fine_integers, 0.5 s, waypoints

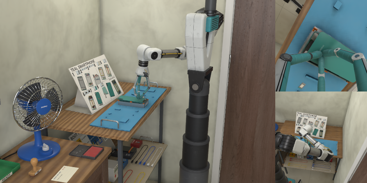R 439 -199 61, 8 4 -100, 98 18 9, 2, tips 0 -4 200, 8 5 199, -6 5 200. Base. Camera -507 1681 809, 43 -84 -32, -89 -46 1
43909,-19942,6050,19766,23880,1334,157,0,-403,19976,837,495,19900,-637,452,19984,0,0,0

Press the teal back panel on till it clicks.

48314,-18666,6519,19989,24154,249,4160,0,-2726,19961,2416,1331,19965,-2329,1329,19951,-5,-7,1
